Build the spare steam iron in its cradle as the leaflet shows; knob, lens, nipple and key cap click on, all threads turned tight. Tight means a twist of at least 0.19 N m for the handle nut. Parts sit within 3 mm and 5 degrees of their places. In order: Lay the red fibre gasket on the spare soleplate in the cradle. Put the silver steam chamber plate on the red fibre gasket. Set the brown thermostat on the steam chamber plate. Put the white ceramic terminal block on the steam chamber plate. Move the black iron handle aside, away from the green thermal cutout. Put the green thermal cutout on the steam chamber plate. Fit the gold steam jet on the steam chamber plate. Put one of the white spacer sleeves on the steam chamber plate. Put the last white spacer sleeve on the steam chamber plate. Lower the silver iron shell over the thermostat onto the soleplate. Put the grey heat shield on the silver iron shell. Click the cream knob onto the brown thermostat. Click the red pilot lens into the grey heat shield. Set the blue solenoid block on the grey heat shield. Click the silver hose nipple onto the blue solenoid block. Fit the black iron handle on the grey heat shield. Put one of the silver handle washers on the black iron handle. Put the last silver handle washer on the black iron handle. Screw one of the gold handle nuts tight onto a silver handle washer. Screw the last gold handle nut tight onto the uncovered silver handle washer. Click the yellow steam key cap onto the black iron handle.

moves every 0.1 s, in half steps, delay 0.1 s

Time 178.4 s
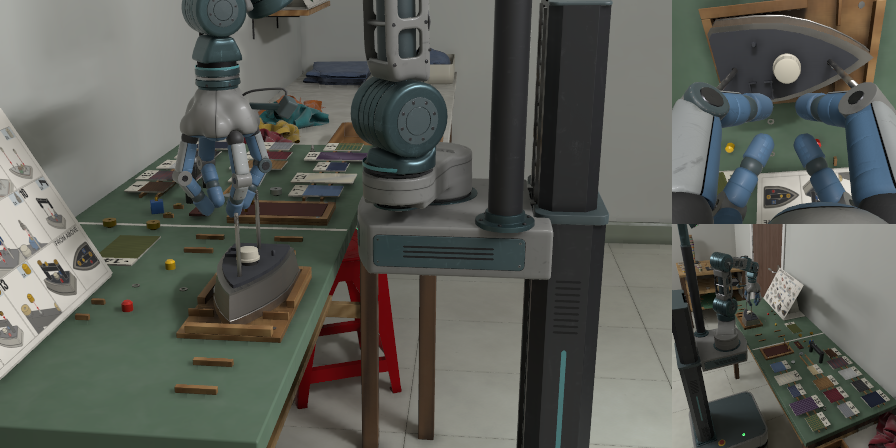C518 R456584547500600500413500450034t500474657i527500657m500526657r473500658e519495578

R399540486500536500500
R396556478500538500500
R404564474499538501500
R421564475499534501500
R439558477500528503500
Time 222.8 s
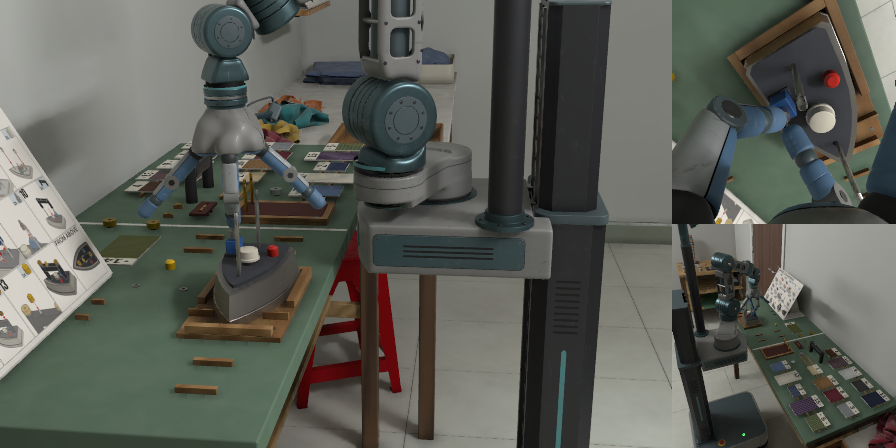C518 R460592554500600499512499401001t500490656i623500639m500510655r377500639e519495581

R500512500t500505497i493500505m500493496r507500506
R500514500t500500501i493500505m500499500r507500505
R500518500t500500501i493500505m500500501r504500503
R500522500r501500501
R501524501501500499500i498500501m500499500r502500501
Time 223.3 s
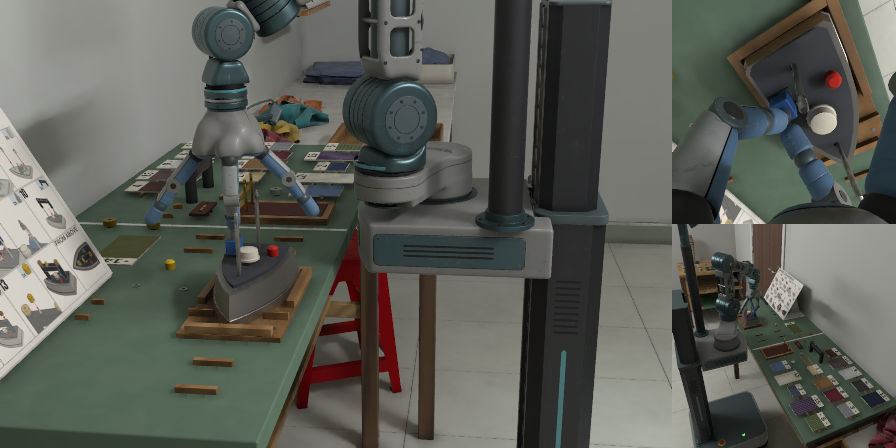C518 R460593554500600499512499401000t500490656i613500647m500509654r387500647e518495581

R501524501t500502499i501500500r501500500
Rt500504498i501500500m500494497r500500499
Ri498500501m500491496r503500502
Rt500506497i500500499m500489495r505500504
hold
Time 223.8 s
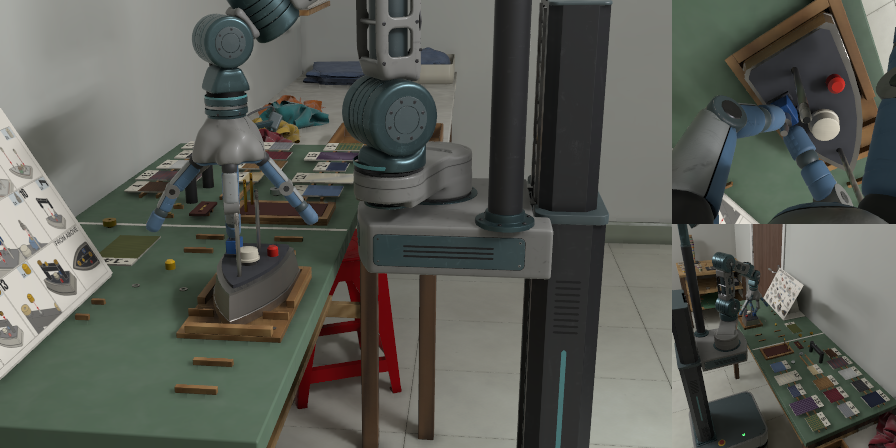C518 R460595554500600499512499401006t500488657i611500649m500513656r388500647e517495580

R500500500t500508496i495500503m500487493r506500503
Rm500486493r502500501
Rt500509495i494500504m500485491r502500501
Rt500510495i493500504m500484491r505500503
hold
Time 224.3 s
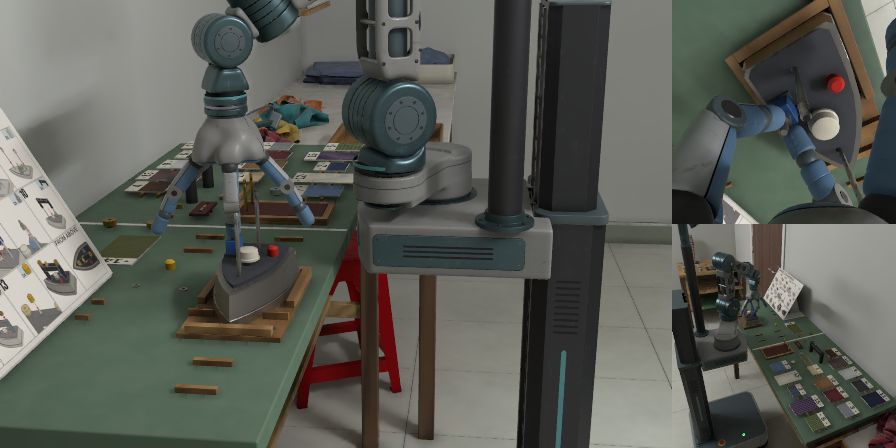C518 R460595554500600500512500401005t500488657i606500651m500512656r394500651e517495580

R500500500i494500503r505500503
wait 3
Rt500506497m500490495
Rt500501499m500498499
Rt500498500i501500500m500502500
Rt500496500m500504500
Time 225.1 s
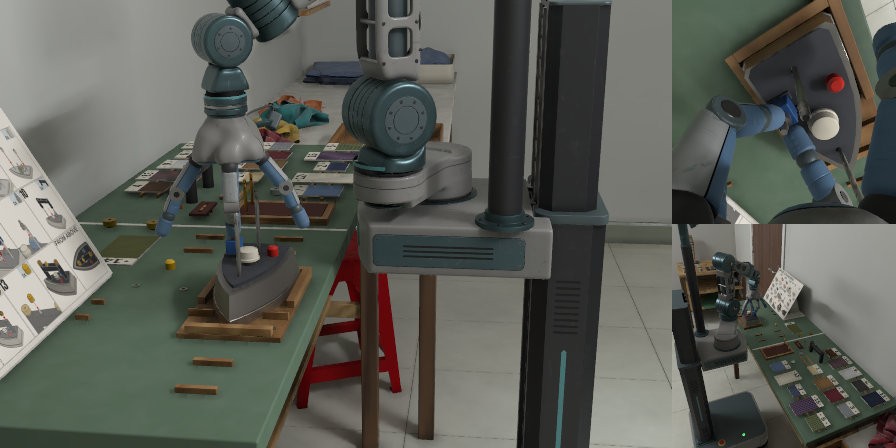C518 R460595554500600500512500401007t500487657i599500655m500513656r400500655e517495580

Rt500496500m500505500
hold
Rt500497500i509500495r491500495
Rt500497501i513500492m500502501r486500491
R500496500i514500491m500502501r486500491
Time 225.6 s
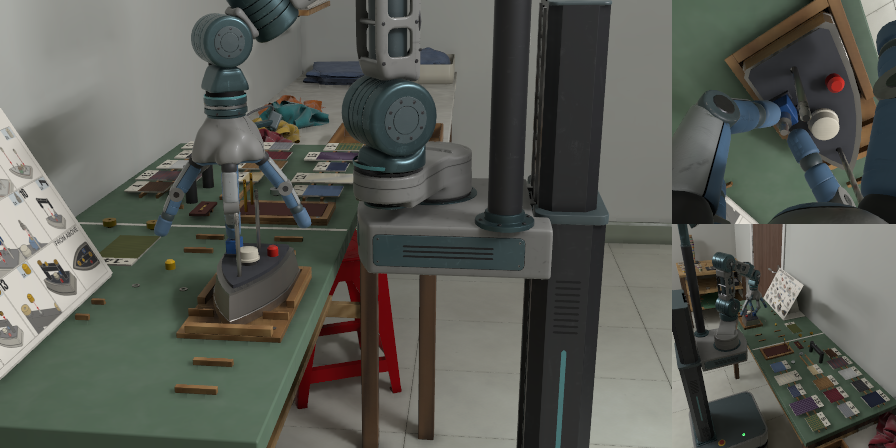C518 R460595554500600500512500401018t500481657i607500651m500518656r393500651e517495580

R500488500i513500491r488500491
R500476500t500499500i512500491r489500491
R501454501i509500492r491500493
R501436501r494500495
R500428500m500501500
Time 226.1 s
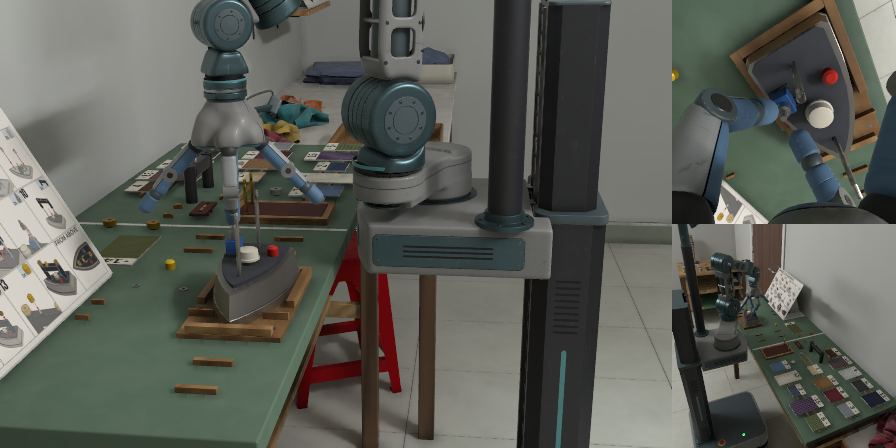C518 R460588554500600500512499401021t500480658i622500640m500519657r378500640e520495582

R499432499
R500448500i501500499
R500468500
R500486500
hold
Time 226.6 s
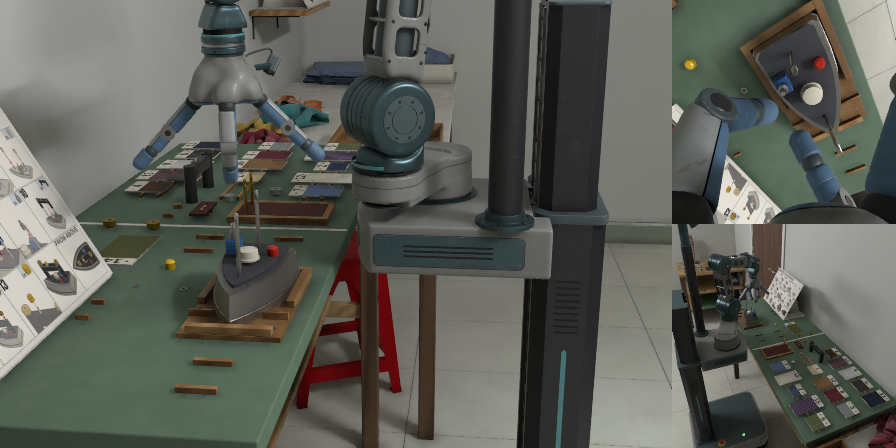C518 R460574554500600499512499401022t500480658i624500638m500520657r376500638e524496584

hold
R499500501t500498501i499500500m500502501
Rt500483505i494500505m500517505r506500505
Rt500458506i483500512m500542507r517500512
Rt500443502i475500516m500561502r526500517
Rt500446495i476500514m500557495r524500514
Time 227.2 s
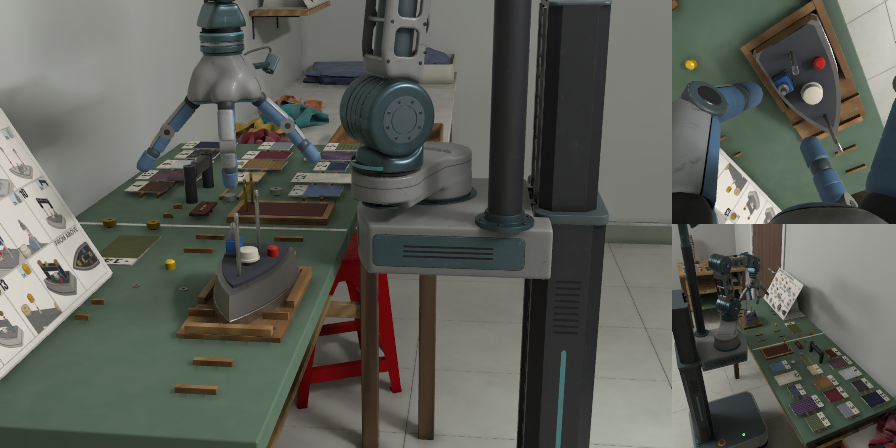C518 R460574554500600500512500401075t500451664i614500646m500545664r386500646e524496584

Rt500466493i484500509
Rm500518495r508500504
Rm500507498
hold
R498500507t500510500i490500500m500490500r510500500
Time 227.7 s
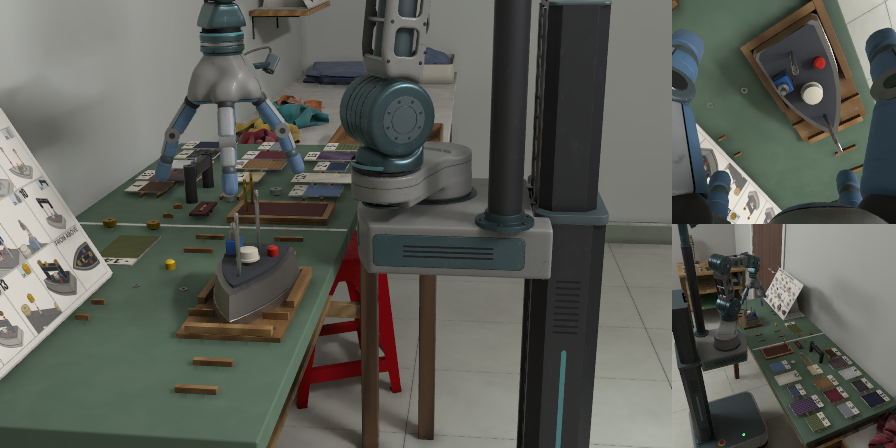C518 R460574554500600500512500401160t500407657i594500658m500593658r406500657e524496584

R494502524500504500500t500512500i488500500m500488500r512500500
R489504548500510500500t500511500i489500500m500489500r511500500
R480508574500516500500t500511499i490500499m500490499r510500499
R475512595500522500500t500511500i489500500m500490500r511500500e501504504
R470516613500526500500t500511500i489500500m500490500r511500500
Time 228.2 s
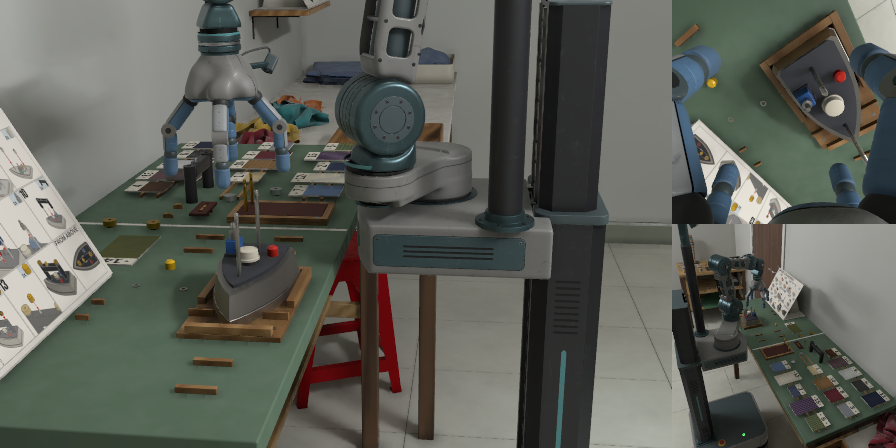C518 R457575566500600499503499400136t500424657i579500658m500578658r421500658e524496586

R469518622503528500500t500512500i489500500m500489500r511500500
R468518626503528500500t500512500i489500500m500489500r511500500
R468518626503528500500t500512500i489500500m500489500r511500500
R468518626500528500500t500512500i489500500m500489500r511500500
R468518626500528500500t500512500i489500500m500489500r511500500
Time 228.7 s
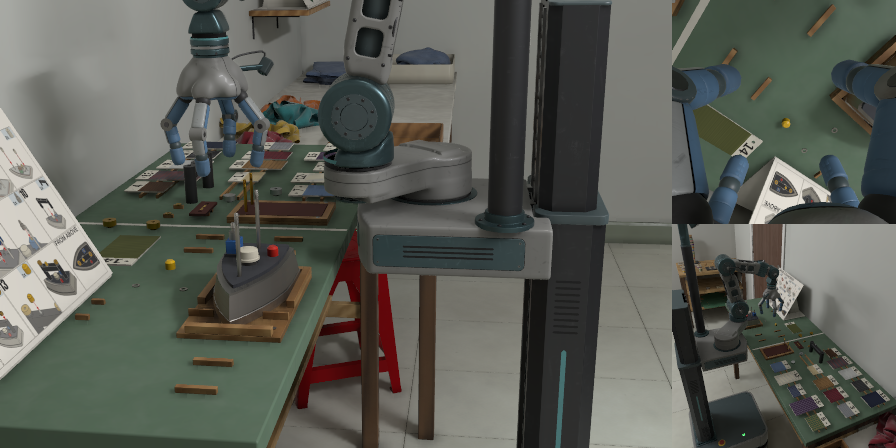C518 R448580598500600499478499403102t500442658i563500658m500563658r437500658e519497589

R466518624503528500500t500512500i489500500m500489500r512500500
R466518624503528500500t500512500i488500500m500488500r512500500
R466518624503528500500t500512500i488500500m500488500r512500500
R468516626501528501500t500505500i487500500m500487500r513500500e429498553
R468516623501528501500t500505500i487500500m500487500r512500500
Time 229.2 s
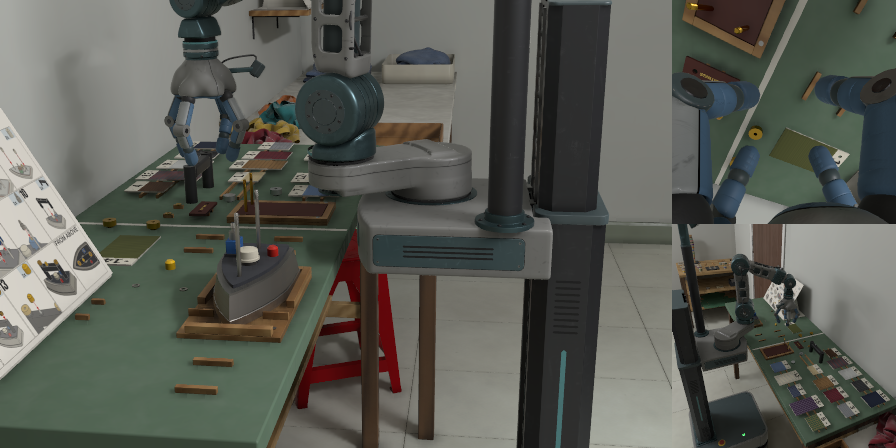C518 R440585632501600499453500412066t500461658i546500658m500546658r454500658e501495599

R468518623501528501500t500507498i490500497m500490497r509500497
R465518626503528500500t500503500i497500500m500497500r503500500
R468516626503528500500t500507498i488500496m500488496r512500496
R468516623501528501500t500499501i500500501m500500501r500500501
R470516619501526501500r499500501
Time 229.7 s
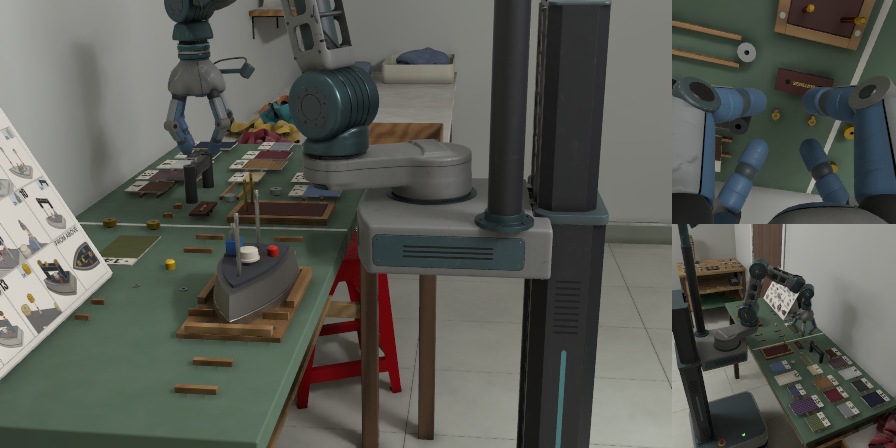C518 R431590665501600499432500427044t500468656i532500656m500531656r468500656e483497620

R472516606501524501500r496500502
R477512585501520501500i502500501
R484508557503514503500
R490506533503508503500
R494502514
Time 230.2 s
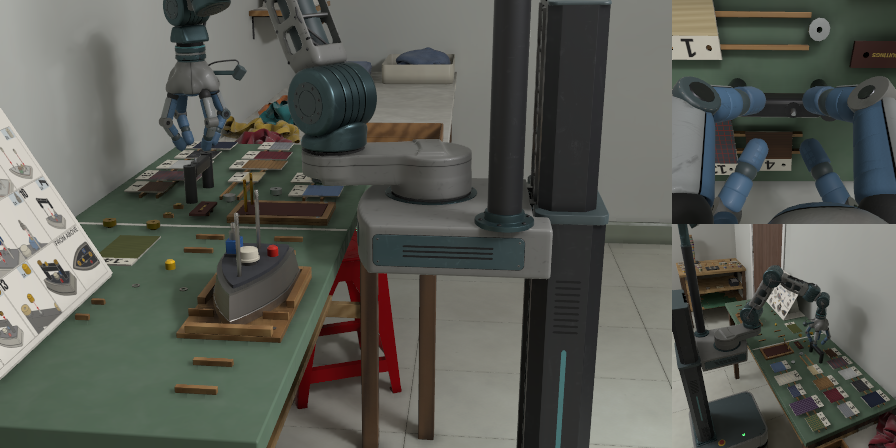C518 R426593688500600500420500440050t500465658i535500658m500535658r465500658e473503639

hold
R500500500
hold
R500504500
R503514500
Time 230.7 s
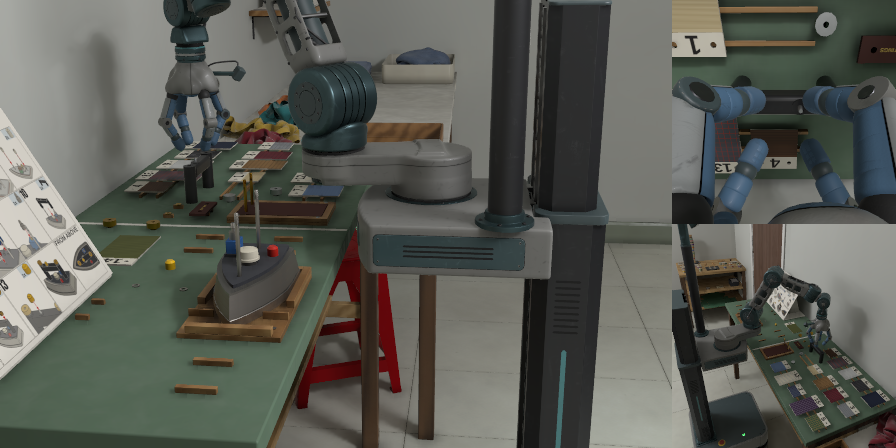C518 R425593689500600500420500440050t500465658i535500658m500535658r465500658e473504640

R503526500
R501536499
R500540500
R500532500
R500524500
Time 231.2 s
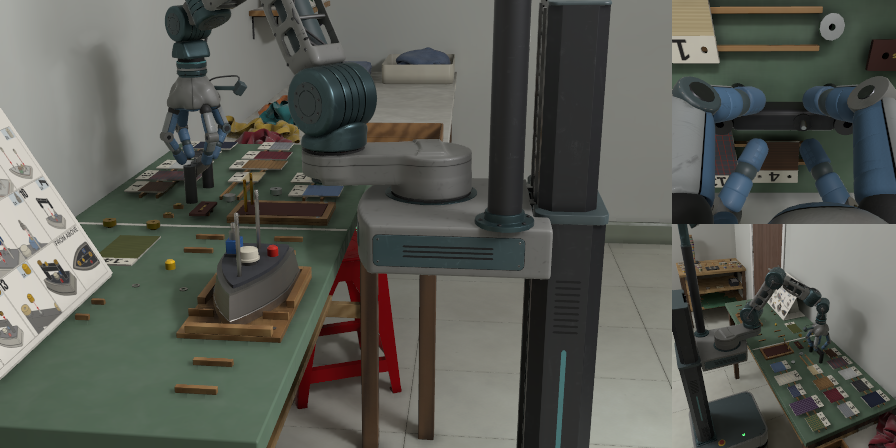C518 R426602689500600500420500440050t500465658i535500658m500535658r465500658e471506642

R500518500
R500512500
hold
hold
R500500500t500504500i496500500m500496500r504500500
Rt500505500i495500500m500495500r505500500
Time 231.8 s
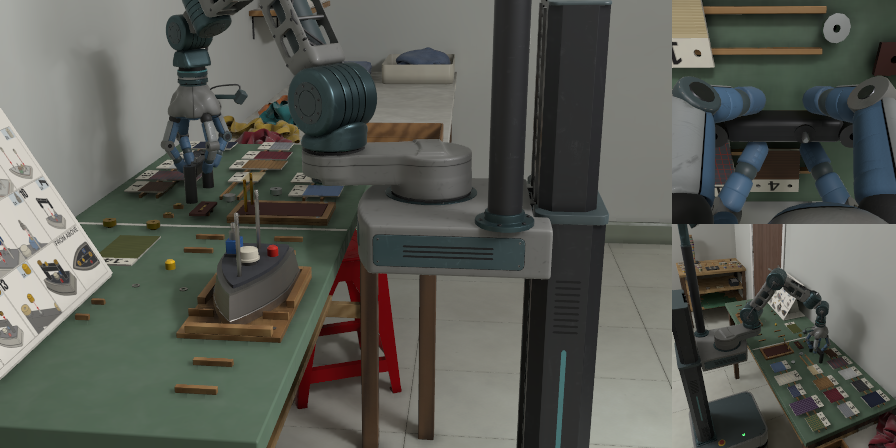C518 R426605689500600500420500440050t500465658i535500658m500535658r465500658e470506643

Rt500505500i494500500m500495500r505500500
Rt500505500i494500500m500495500r505500500
Rt500505500i495500500m500495500r505500500
Rt500505500i494500500m500495500r505500500
Rt500502499i497500499m500497499r503500499
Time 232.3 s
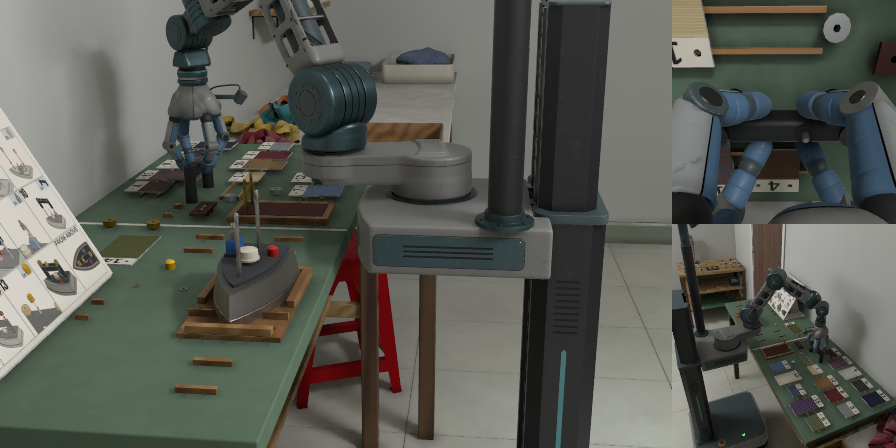C518 R426605689500600500420500440037t500473658i528500658m500529658r471500658e470506643

Rt500507497i489500495m500489495r511500495
Rt500512494i481500491m500481491r519500491
Rt500514493i479500489m500478489r522500489
Rt500513494m500479490r521500490
R500488500i480500490
R500474500
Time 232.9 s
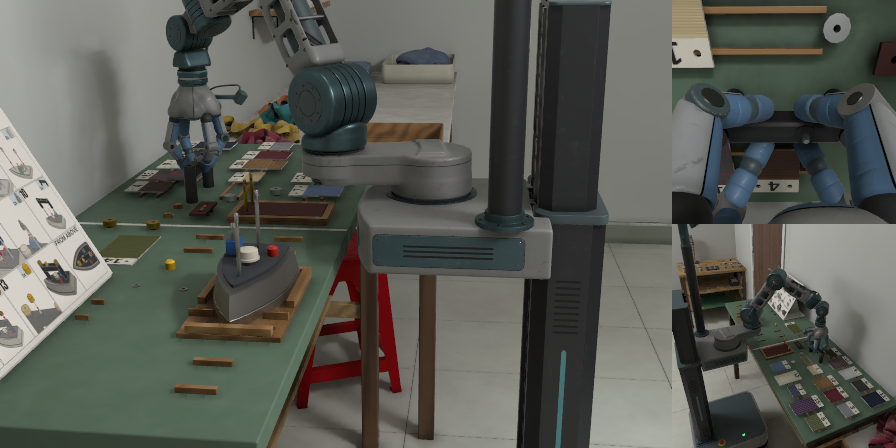C518 R426605689500600500420500440032t500475656i525500657m500527657r474500657e470506643

R502458496
R502446490
R507444466
R515450438
R520458409
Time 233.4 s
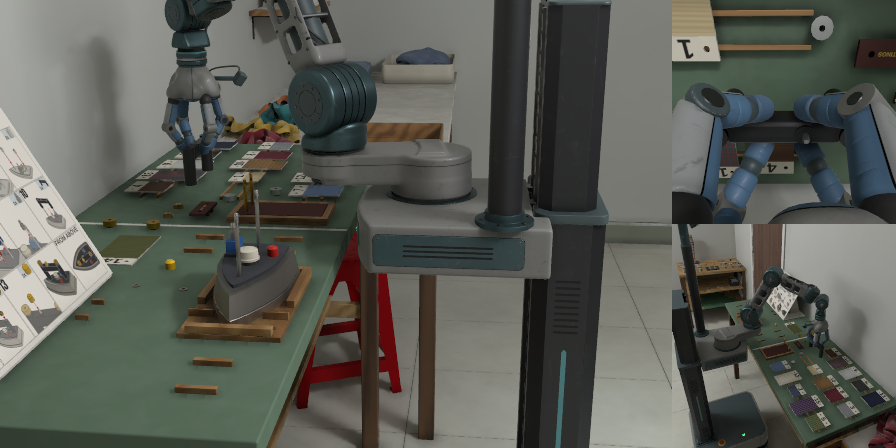C518 R426594686500600500420500440032t500475656i525500657m500527657r474500657e474503638

R524464392e542478409
R529470383
R531474378
R529476380
R530478381
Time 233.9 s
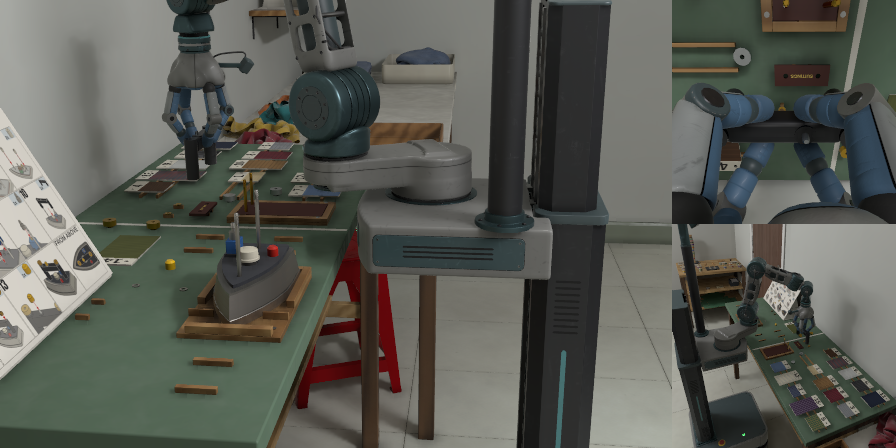C518 R433585658499600501420500440032t500475656i525500657m500526657r474500657e487497615

R532478380
R532478380
R532476380
R532476380
R533474381
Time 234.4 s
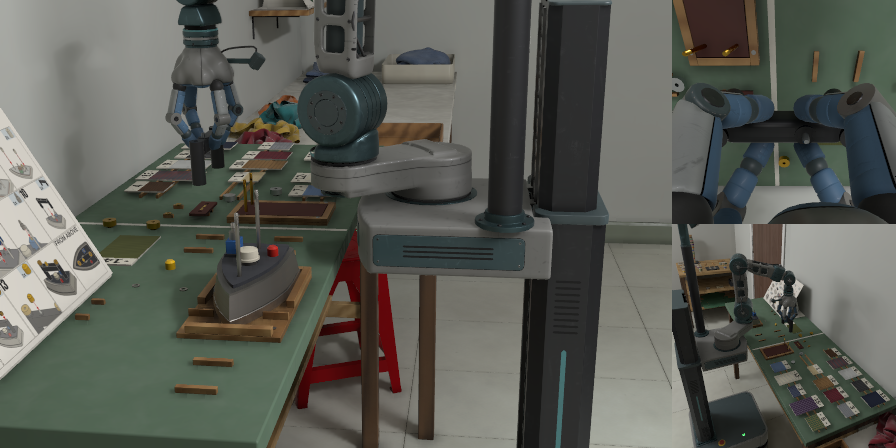C518 R441579626499600501420500440032t500475656i525500657m500526657r474500657e505496595

R535474383
R536474382e557504468
R536474382e551502473
R536472382
R535472383
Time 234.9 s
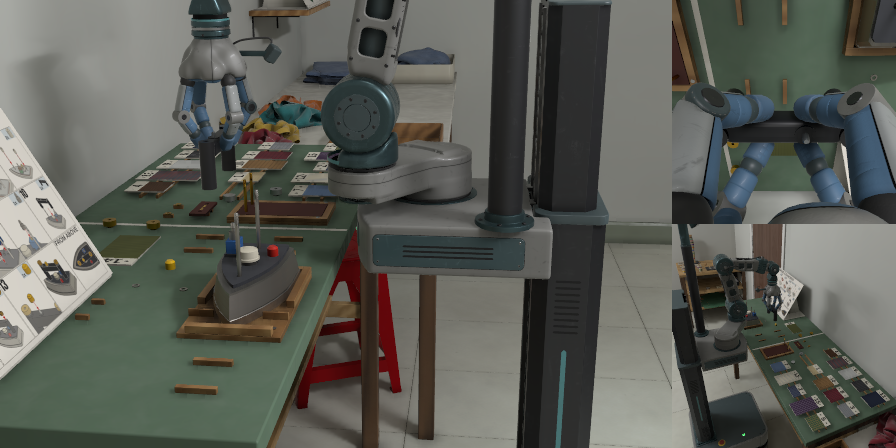C518 R450572595500600501420500440032t500475656i525500657m500526657r474500657e522497586

R535474383
R533476381
R535478383
R534480389
R529484404
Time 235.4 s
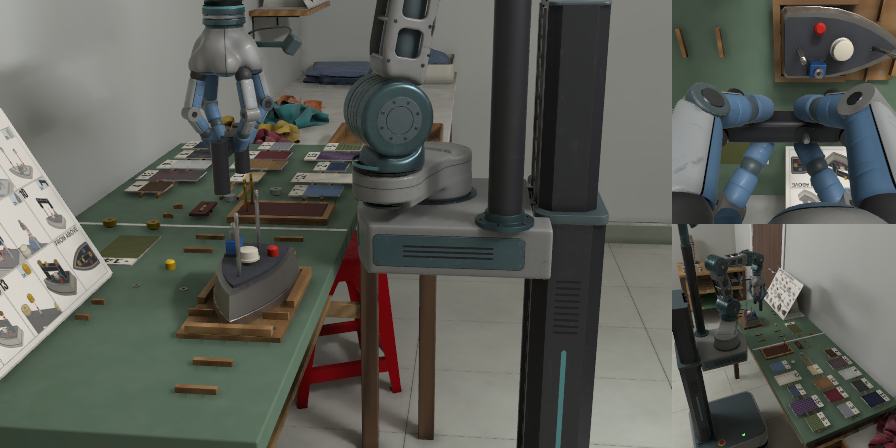C518 R460566563500600501420500441032t500475656i525500657m500526657r474500657e529496584

R521490422
R511500450
R506510473
R502510490
hold
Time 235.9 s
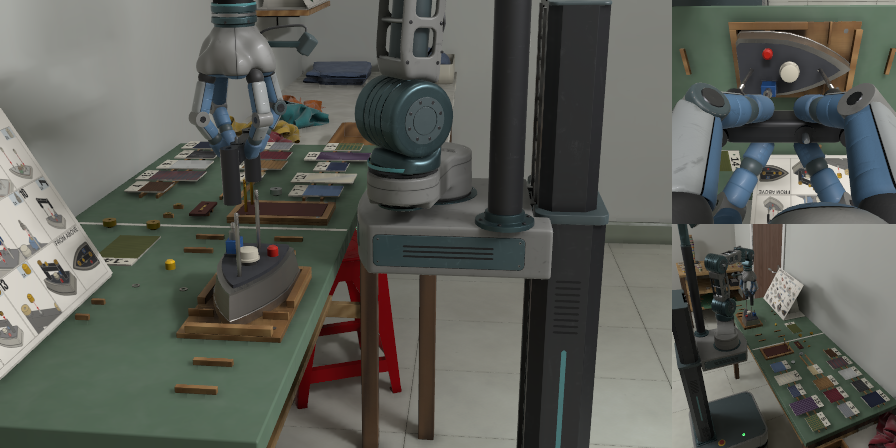C518 R465565546500600501420500440032t500475656i525500657m500526657r474500657e528496581

hold
R499498501499500499500
hold
R500500500
R503504500499498501500
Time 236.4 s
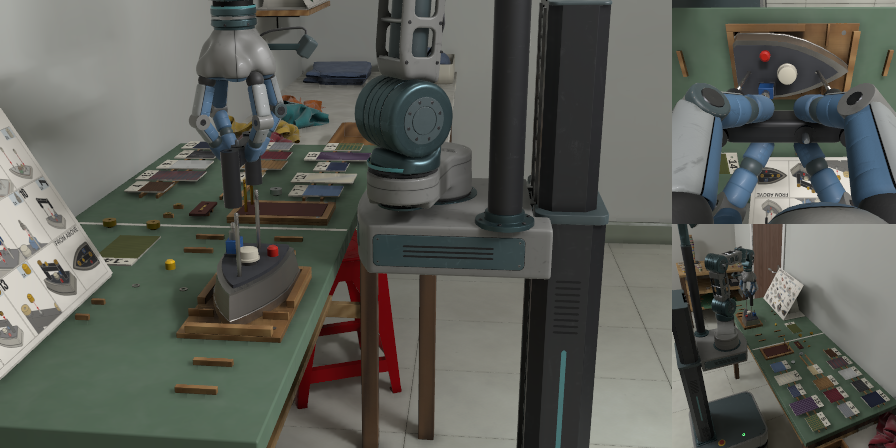C518 R465565545500600500420500440032t500475656i525500657m500526657r474500657e528496581

R506506500
R504506502500498500500
R501508501
R500508500
R500508500
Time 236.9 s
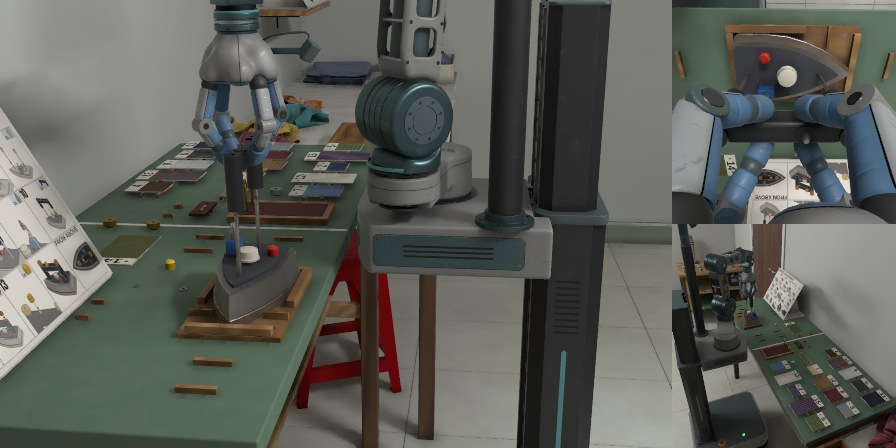C518 R466567545500600500421500439032t500475656i525500657m500526657r474500657e528496581

R500506500
R500506500
R500508500
R500508500
R500506500t500511495i481501491m499479490r521501490
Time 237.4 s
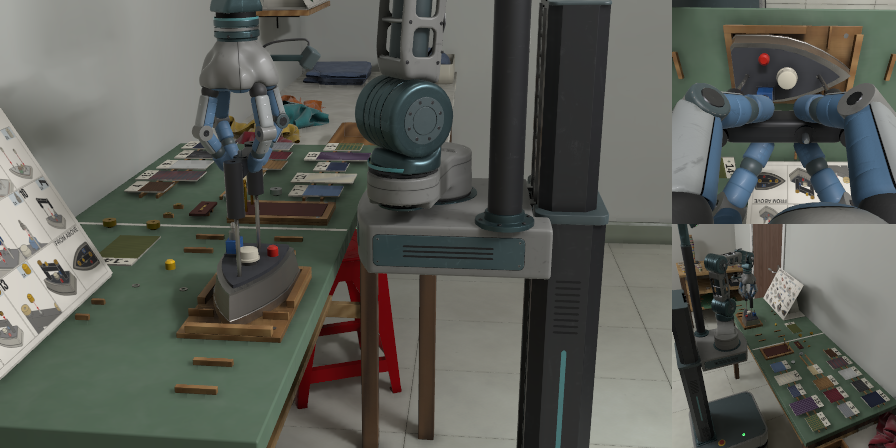C518 R466569545500600500421500439032t500475656i525500657m500526657r474500657e528496581

R501506501
R501508501
R500508500
R500506500i481501491m499479490r521501490e502500493
R500506500i481501491m499479490r521501490
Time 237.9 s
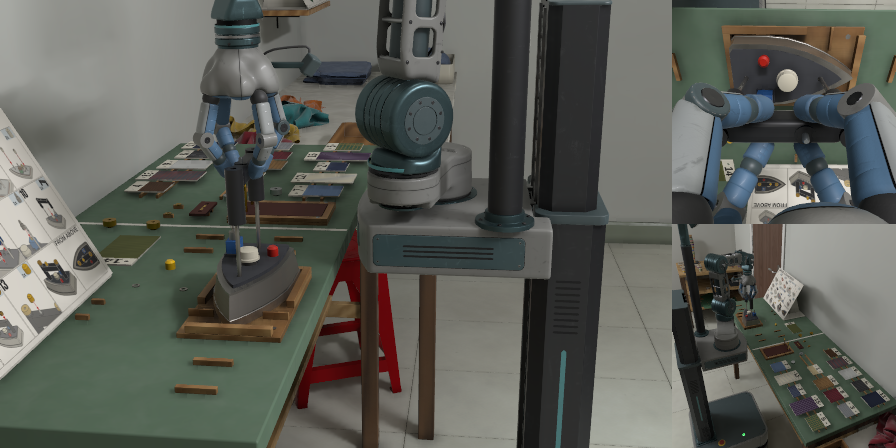C518 R466571545500600500421500439033t500475656i525500657m500526657r474500657e528496581

Ri481501491m499479490r521501490
Ri481501491m499479490r521501490
Ri481501491m499479490r521501490
Ri481501491m499479490r521501490
R500502500i481501491m499479490r521501490
R500514503501502501500i481501491m499479490r521501490
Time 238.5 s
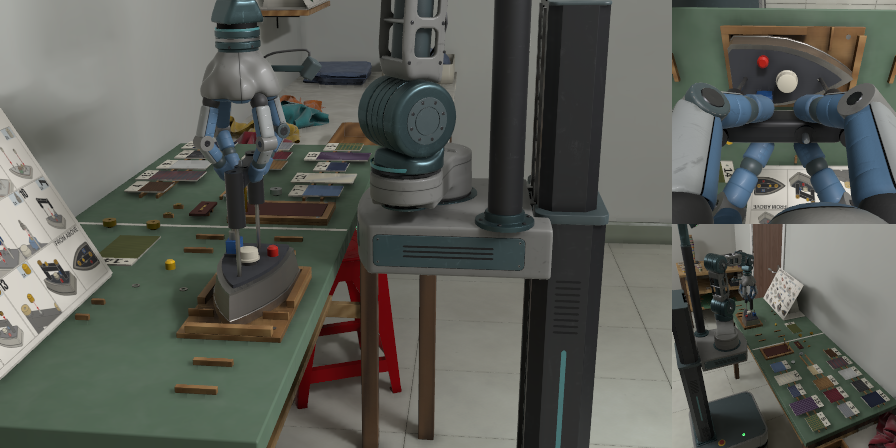C518 R466572545500600500421500439033t500475656i525500657m500526657r474500657e528496580

R501528501i481501491m499479490r521501490
R501540501i481501491m499479490r521501490
R500548500i481501491m498479490r521501490
R500548500i481501491m498479490r521501490
R500542500i481501491m498479490r521501490
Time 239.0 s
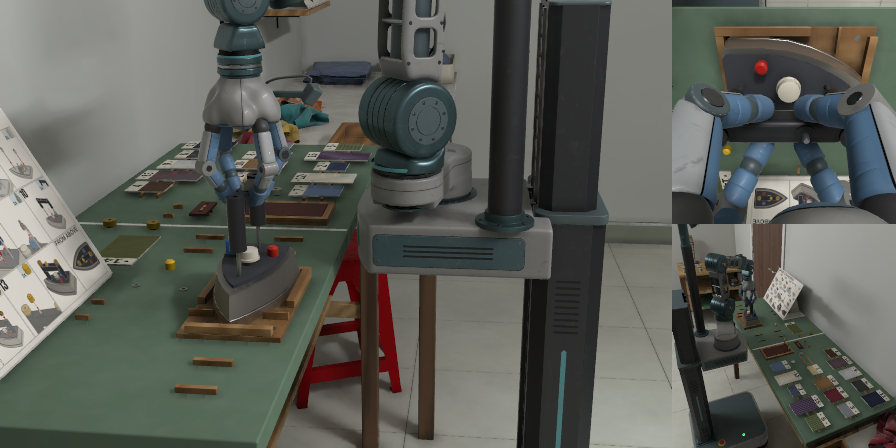C518 R466582545500600500420500440033t500475656i525500657m500526657r474500657e527495579

R501532501i481501491m498479490r521501490
R501522501i481501491m498479490r521501490
R500516500i481501491m498479490r521501490
R500512500i481501491m498479490r521501490
Ri481501491m498479490r521501490
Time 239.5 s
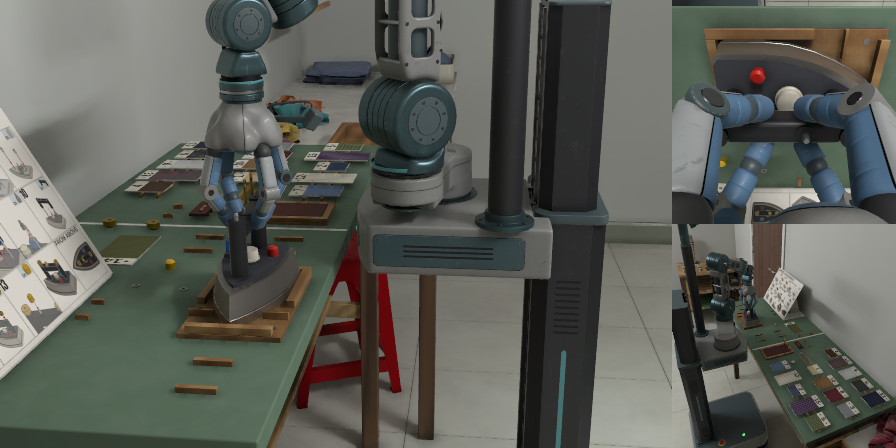C518 R466590545499600500420500440033t500475656i525500657m500526657r474500657e524495578

Ri481501491m498479490r521501490
Ri481501491m498479490r521501490
Ri481501491m498479490r521501490
R500500500t500507498i488501495m499487495r513501495
Rt500501499i498500499m500498499r502500499
Rt500498500i502500500m500502500r498500500
Rt500496500i504500500m500504500r496500500
Rt500492500i508500500m500508500r492500500
Rt500491500i510500500m500508500r492500500
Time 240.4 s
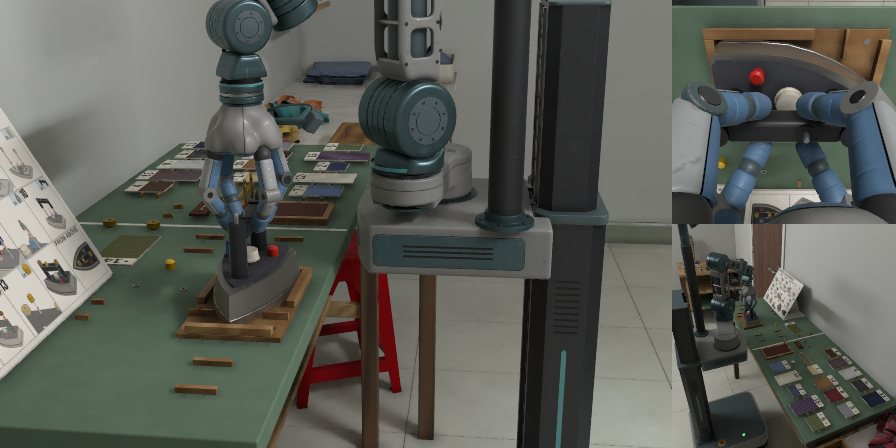C518 R466590545499600500420500440039t500471657i528500657m500530657r470500657e524495578

Ri507500500
Rt500498500i503500500m500502500r498500500
R499496501
R500484500
R501468501t500500501
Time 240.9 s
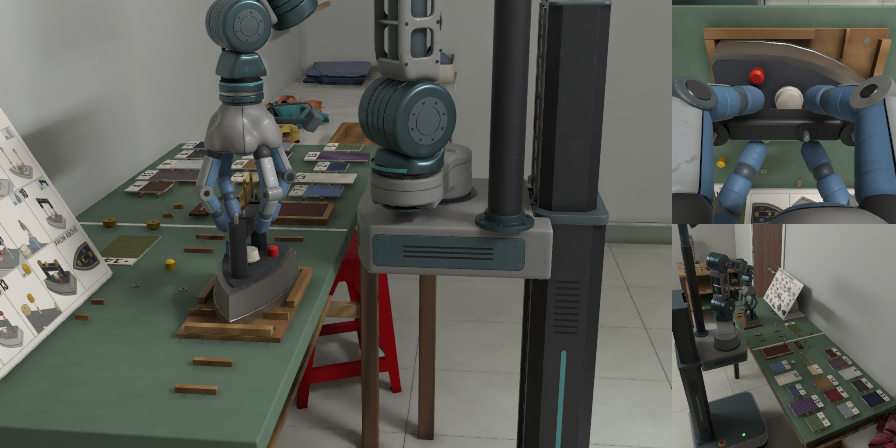C518 R466589546499600500420500440053t500464657i536500657m500536657r464500657e524495578

R501456501
R500452500
R500458500
R500470500
hold
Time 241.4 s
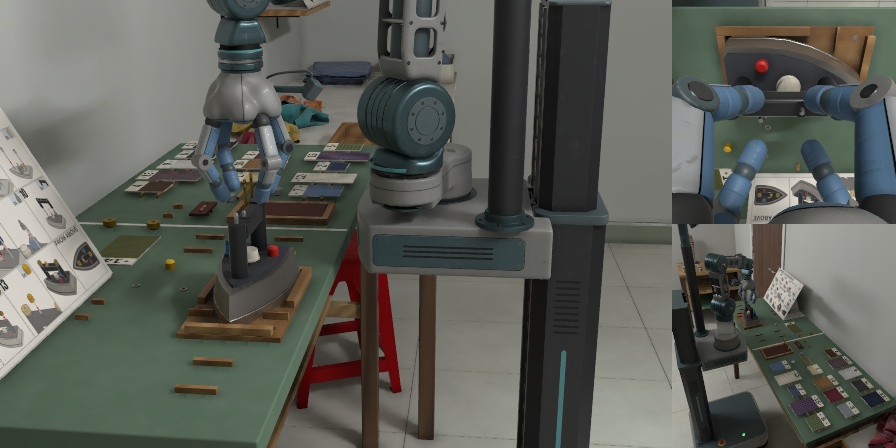C518 R466578546499600500420499440053t500464658i536500657m500536657r464500657e527495580

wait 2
R500500500
Rt500502500i500500501m500499501r501500501
Rt500513502i498500504m500498504r502500504
Rt500536499i494500507m500494507r506500507
Rt500554489i491500509m500491509r509500509
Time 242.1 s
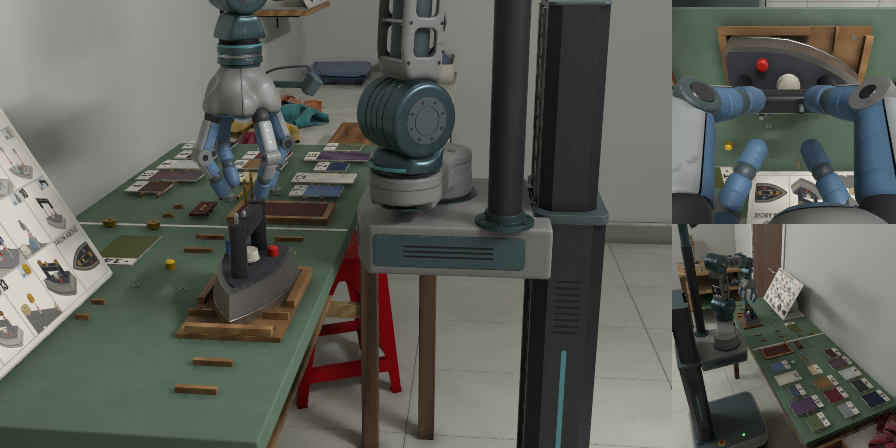C518 R466577546499600500420500440049t500468658i536500659m500536659r464500659e528496580

Rt500553480
Rt500533482i493500503m500493503r506500503
Rt500512491i495500500m500497500r505500500
Rt500506495i496500499r505500499
Rt500500499i495500495m500488494r509500494
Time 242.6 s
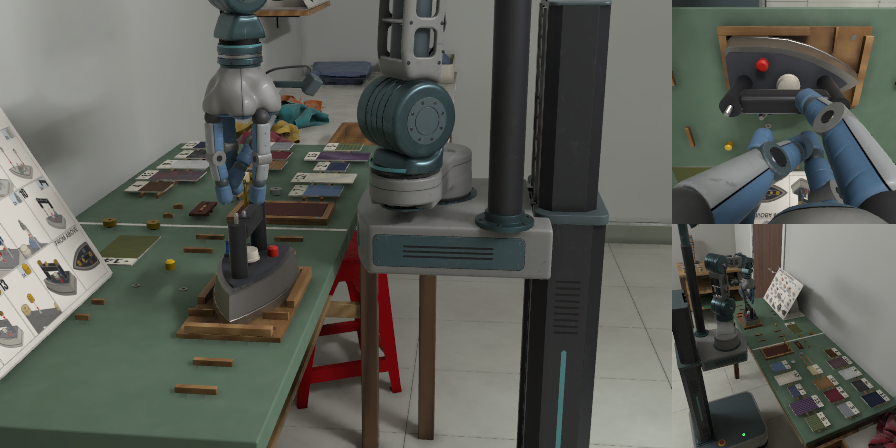C518 R466577546499600500420500440000t500522648i526500667m500533669r473500668e528496580

Rt500491505i494500483m500486482r509500483
Rt500482509i496500466m500488465r505500467
Rt500484508i497500464m500493461r498500464
Rt500486506i503500476m500495472r494500473
Rt500495501i503500489m500497482r497500485
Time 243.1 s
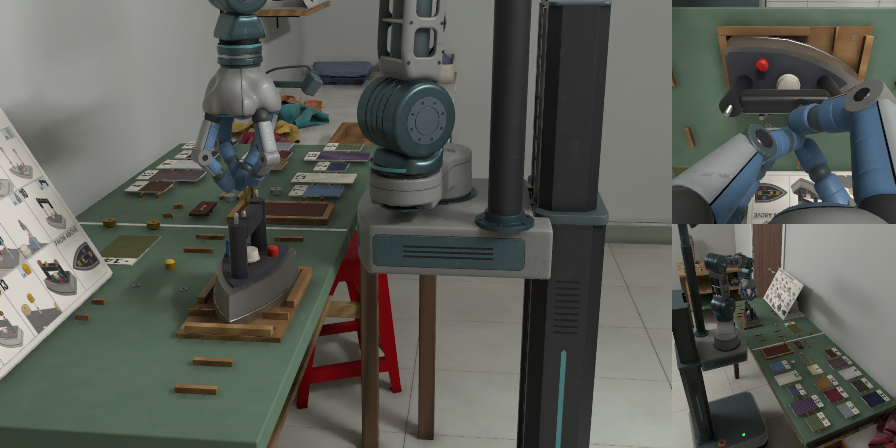C518 R466577546499600500420500440000t500506655i518500634m500522636r482500635e528496580

Rt500494502i504500497m500501493r498500494
Ri501500496m500500495
R494502503500504500500m500500498
R480504505500516500500i500500497
R463510509500530500500
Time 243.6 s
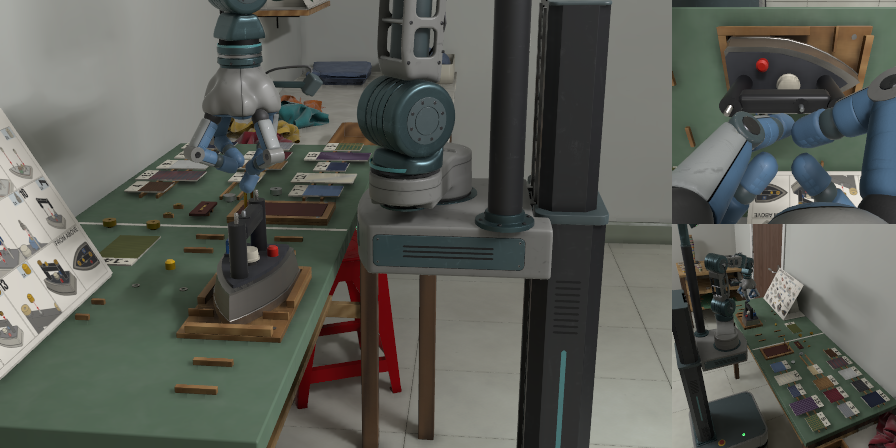C518 R466577546499600500419500441003t500499657i521500626m500522625r480500625e527495580

R446520511500546500500t500501500m500499500
R434536516500562500500
R431552519500574500500
R438566524499580501500
R452578524499582501500
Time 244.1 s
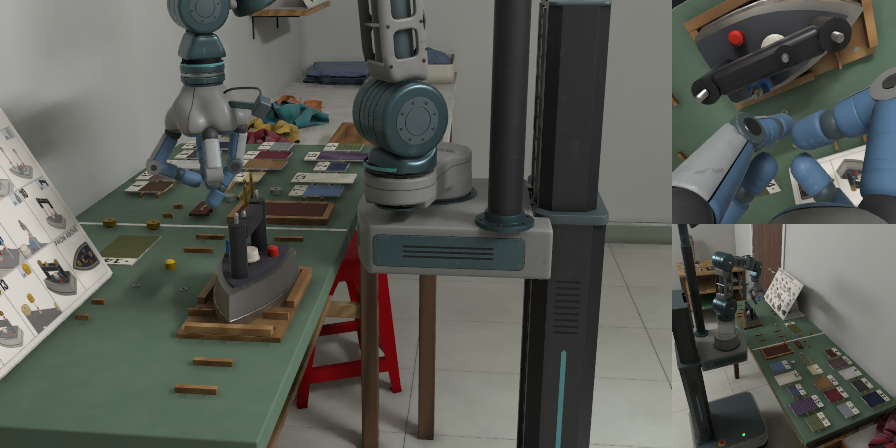C518 R451585549501600501401501484002t500500657i521500625m500521625r480500625e514496575

R466582522499578501500
R476576521499568501500e458516484
R485564519500554503500e470516487
R494546511500536503500
R495528507500522503500
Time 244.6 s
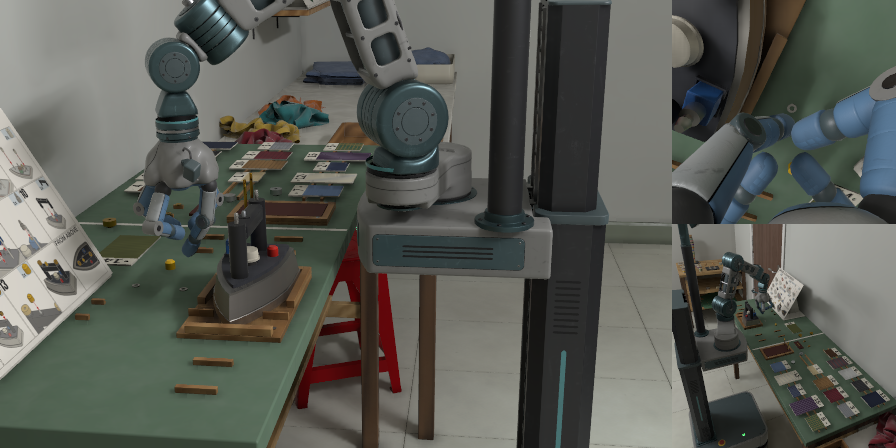C518 R442605555501600500412501547002t500500657i521500625m500521625r480500625e499500572

R498512504
R501502501500502500500
hold
R500500500
R500506500
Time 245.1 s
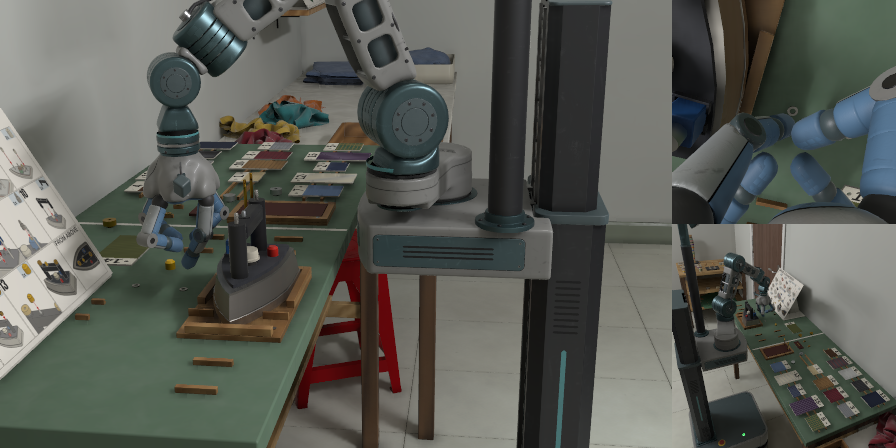C518 R442608556500600500417500556002t500500657i521500625m500521625r480500625e498500571

R500522500
R500534500
R500534500
R500526500
R500512500500500503500
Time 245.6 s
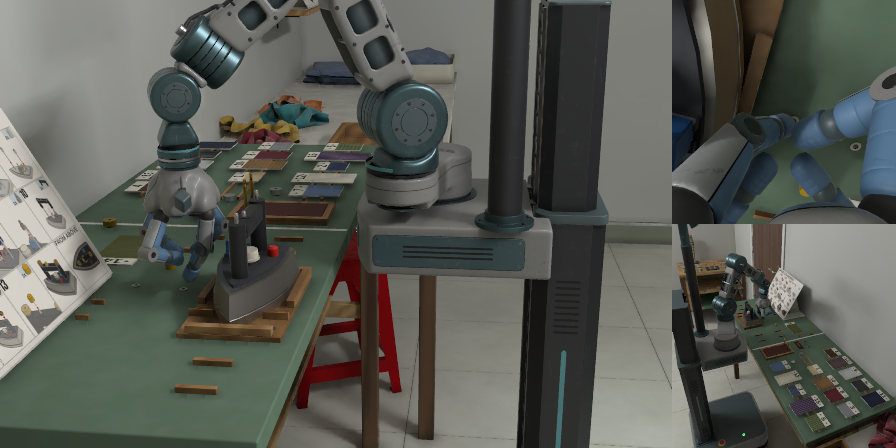C518 R442615556501600500417500556002t500500657i521500625m500521625r480500625e493502570

R500504500
hold
hold
hold
R501502501
R500506500
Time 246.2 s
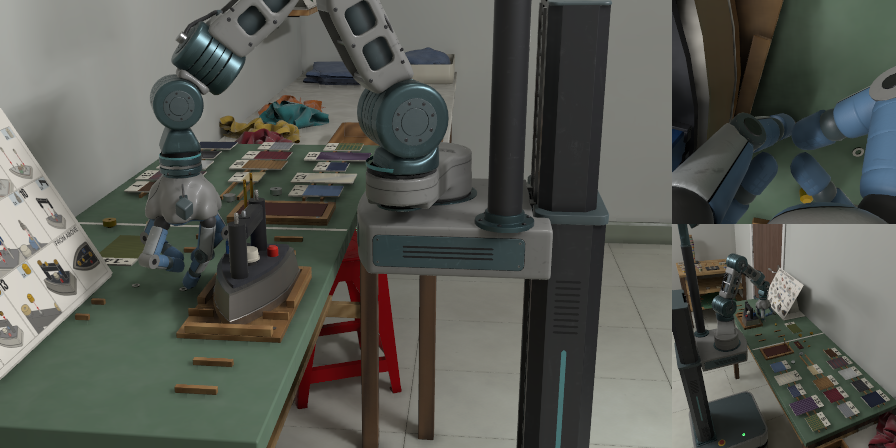C518 R442616556499600500417499556002t500500657i521500625m500521625r480500625e494502570

R500508500
R500506500
R501504501
R500504500
R500506500
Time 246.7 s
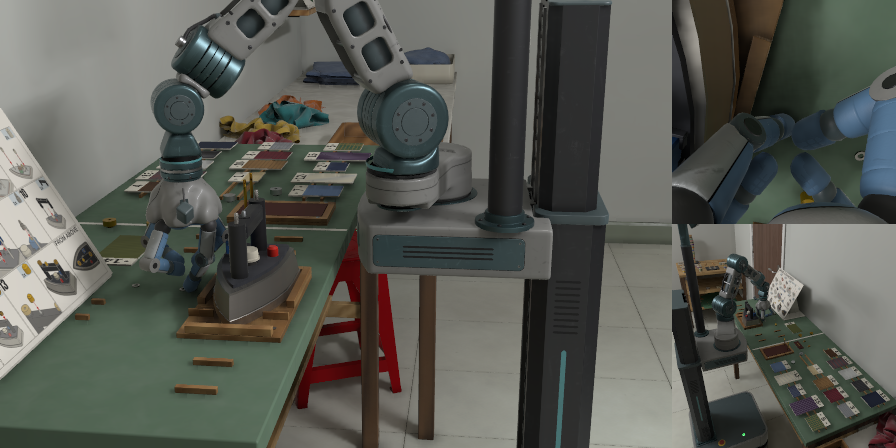C518 R442618556499600500417499556001t500500657i521500625m500521625r480500625e493503570

R500500500
Rt500499501
R499500501
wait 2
Rt500499500
R499500501
R493500507
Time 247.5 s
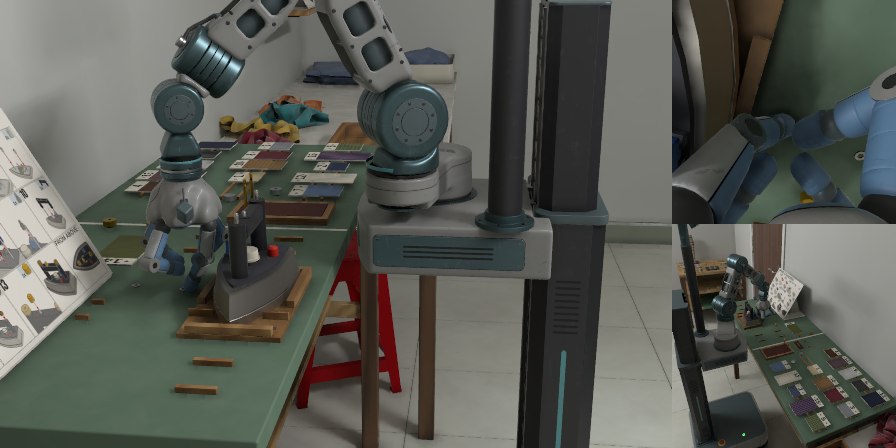C518 R442618556499600500417499556001t500500658i521500625m500521625r480500625e493503570

R485500511
R479500513
R479502513
R479502513
R481500515
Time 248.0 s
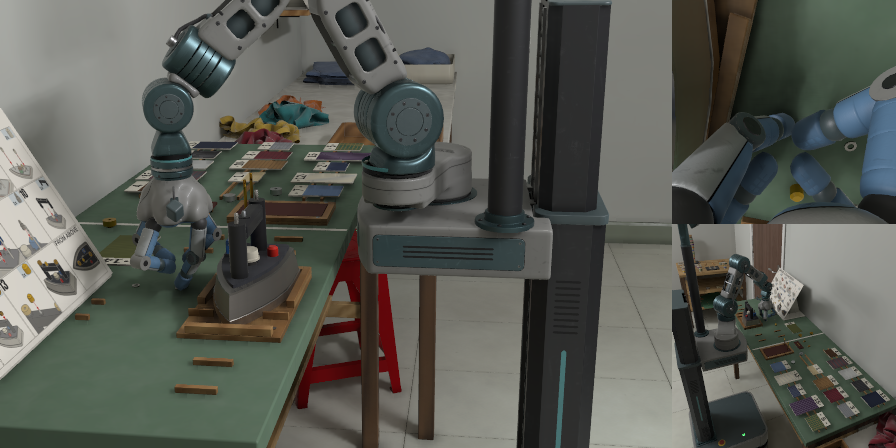C518 R437618559500600500417500556002t500500657i521500625m500521625r480500625e489504571

R479502516
R479502513
R482502510
R487498509
R493486507
